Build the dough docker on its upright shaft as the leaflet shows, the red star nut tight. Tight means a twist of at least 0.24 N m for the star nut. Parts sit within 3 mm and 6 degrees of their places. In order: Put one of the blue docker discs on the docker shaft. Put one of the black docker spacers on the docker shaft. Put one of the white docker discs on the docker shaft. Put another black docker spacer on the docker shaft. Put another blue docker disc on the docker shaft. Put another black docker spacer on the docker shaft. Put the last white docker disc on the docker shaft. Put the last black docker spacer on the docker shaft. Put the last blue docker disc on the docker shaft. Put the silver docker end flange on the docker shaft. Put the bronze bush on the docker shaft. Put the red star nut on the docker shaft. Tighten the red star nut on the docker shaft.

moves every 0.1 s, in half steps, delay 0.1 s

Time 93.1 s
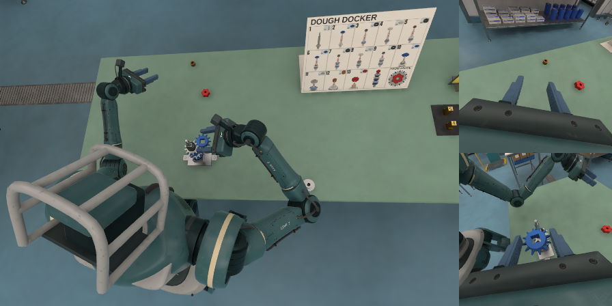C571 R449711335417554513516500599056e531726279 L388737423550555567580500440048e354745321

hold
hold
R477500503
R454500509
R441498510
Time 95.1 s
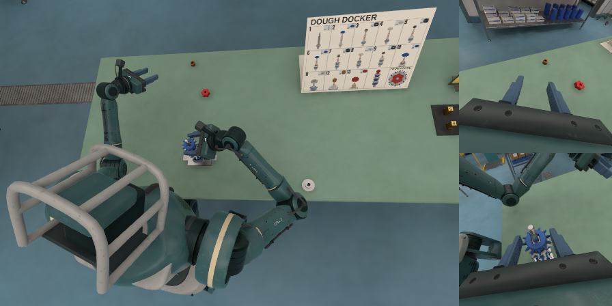C571 R434728338417554514517500599056e523734280 L388737422550555567580500440048e354745321

R500500500
hold
R500500500500500500516
hold
hold
hold
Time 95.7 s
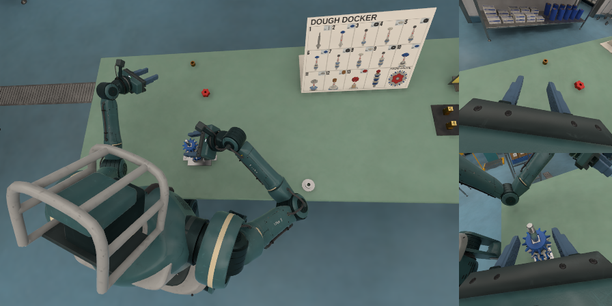C571 R434728338417554514517500599069e523734280 L388737422550555567580500440048e354745321

R506498499 L503502503500500500491
R529486496 L523510518500498500500
R557474490500502500469e531486476 L547520536500496500500
R584472487500508500500e545482454 L568528551502494499500
R599478487498516501500 L579536561503494501500
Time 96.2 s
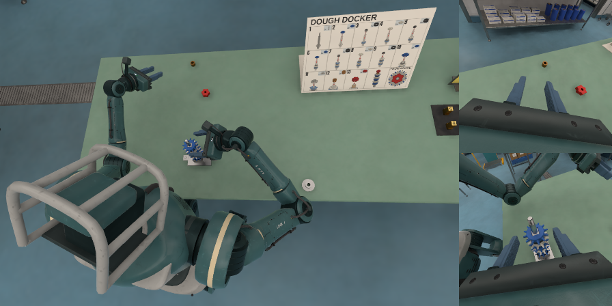C571 R442725336417554515518500598064e526732277 L394740428549555568581499442039e358744323

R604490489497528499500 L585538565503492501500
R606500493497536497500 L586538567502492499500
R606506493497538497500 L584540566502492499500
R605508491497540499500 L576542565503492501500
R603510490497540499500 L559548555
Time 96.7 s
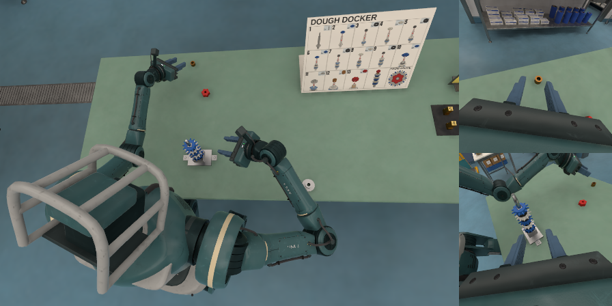C571 R470723334425556537545501589041e541724255 L416750445545554571584500446039e374738333

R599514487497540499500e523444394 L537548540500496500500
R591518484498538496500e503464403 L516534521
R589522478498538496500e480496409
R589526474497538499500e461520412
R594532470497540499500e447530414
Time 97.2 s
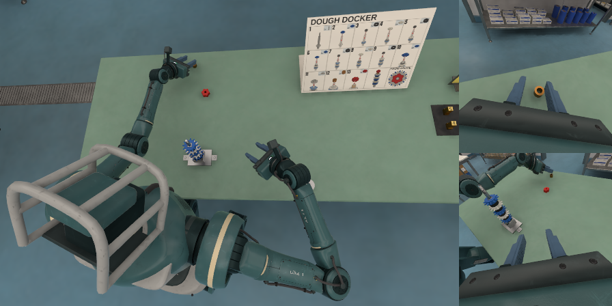C571 R495727329444557559573501568041e544715228 L424758452544554572585500448039e381729339

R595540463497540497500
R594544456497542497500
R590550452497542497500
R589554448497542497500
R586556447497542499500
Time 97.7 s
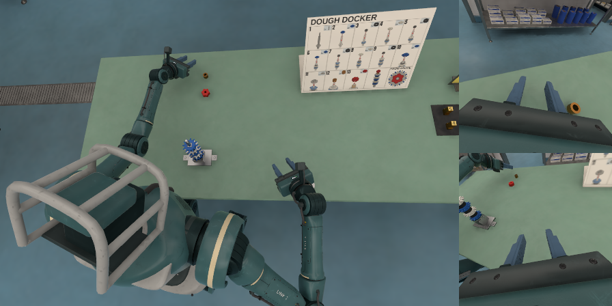C571 R519738318469559574593501538041e527722207 L424758452544554572586500448039e381729339

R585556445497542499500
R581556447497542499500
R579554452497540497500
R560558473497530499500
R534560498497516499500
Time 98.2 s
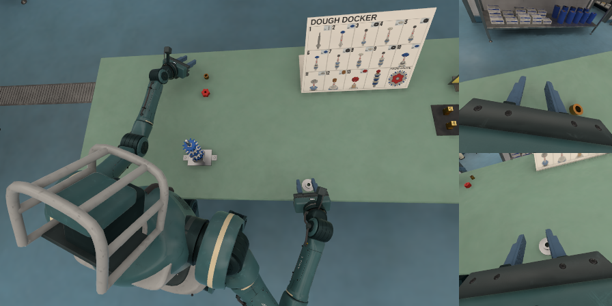C571 R540752305498561579600500503041e508727195 L424758452544554572586500448039e381729339

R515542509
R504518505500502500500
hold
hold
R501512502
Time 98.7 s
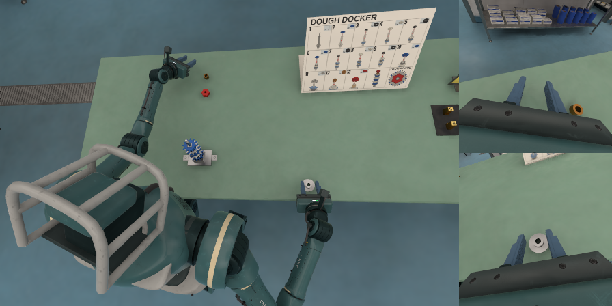C571 R543759306501561579600500498041e506730196 L424758452544554572586500448039e381729339

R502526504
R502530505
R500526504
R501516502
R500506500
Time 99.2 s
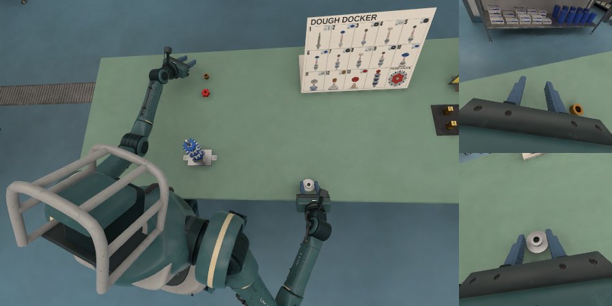C571 R543765307501562579600500498041e505732197 L424758452544554572586500448039e381729339

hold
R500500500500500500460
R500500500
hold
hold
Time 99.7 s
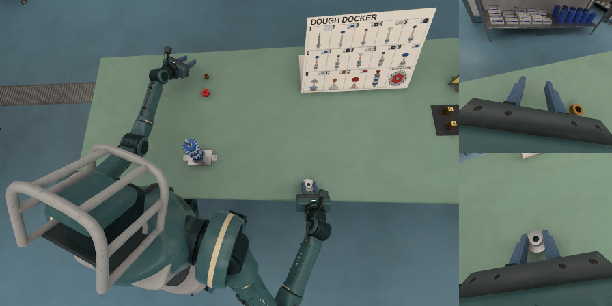C571 R543765307501562579600500498024e505732197 L424758452544554572586500448039e381729339

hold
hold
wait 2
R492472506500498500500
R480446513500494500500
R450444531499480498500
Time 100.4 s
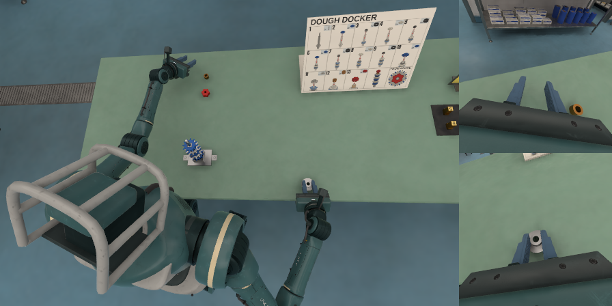C571 R542762307501561579600500499022e506731197 L424758452544554572586500448039e381729339

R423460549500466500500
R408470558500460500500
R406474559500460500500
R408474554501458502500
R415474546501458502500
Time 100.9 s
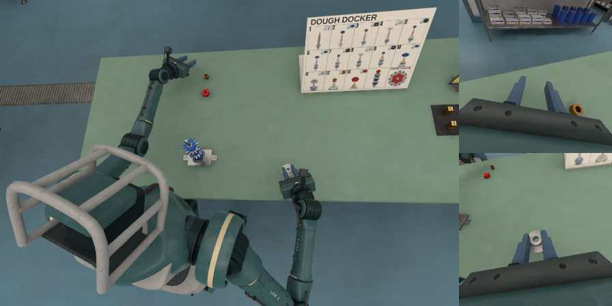C571 R521752320478562575596500529022e518730205 L424758452544554572586500448039e381729339

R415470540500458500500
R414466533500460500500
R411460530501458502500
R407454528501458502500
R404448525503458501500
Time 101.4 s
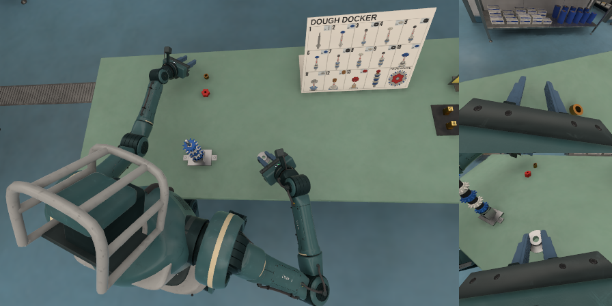C571 R499744330451562562579500562022e532728221 L424758452544554572586500448039e381729339

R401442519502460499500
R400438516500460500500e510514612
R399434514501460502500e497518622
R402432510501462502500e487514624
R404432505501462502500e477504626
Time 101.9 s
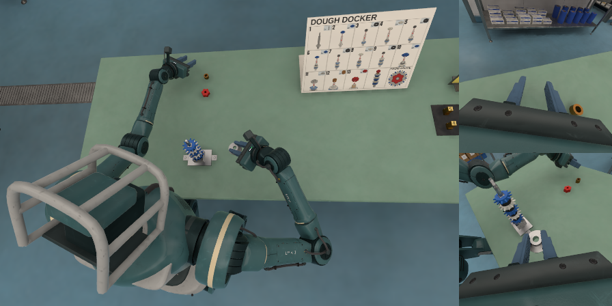C571 R473728335433562541552500586022e537729248 L424758452544554572586500448039e381729339

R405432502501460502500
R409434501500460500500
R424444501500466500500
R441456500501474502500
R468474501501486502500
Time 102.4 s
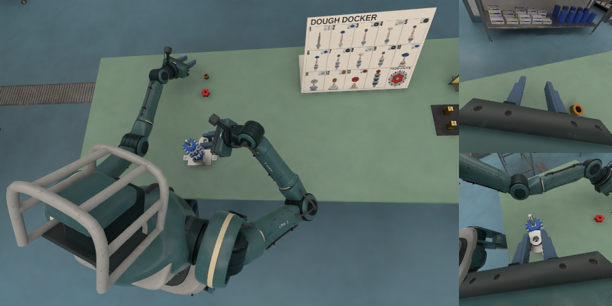C571 R450712335423562517521500598022e530727280 L424758452544554572586500448039e381729339

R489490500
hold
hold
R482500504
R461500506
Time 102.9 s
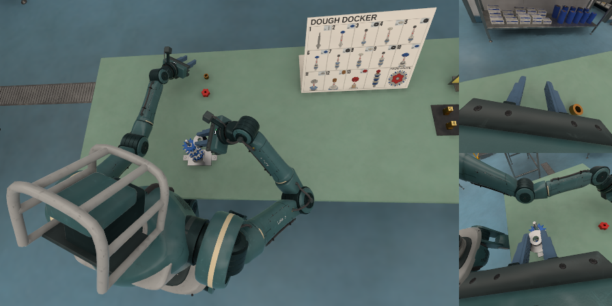C571 R447710336422562514517500598022e527726285 L424758452544554572586500448039e381729339

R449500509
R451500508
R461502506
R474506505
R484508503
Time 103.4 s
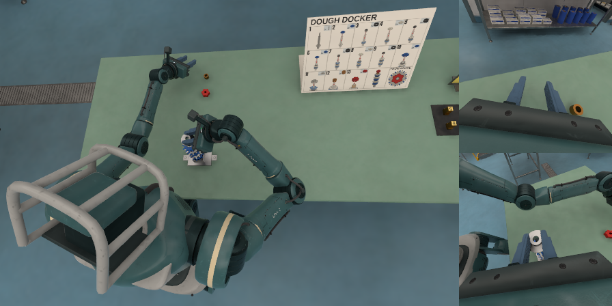C571 R436710337423562514517500599022e521726292 L424758452544554572586500448039e381729339

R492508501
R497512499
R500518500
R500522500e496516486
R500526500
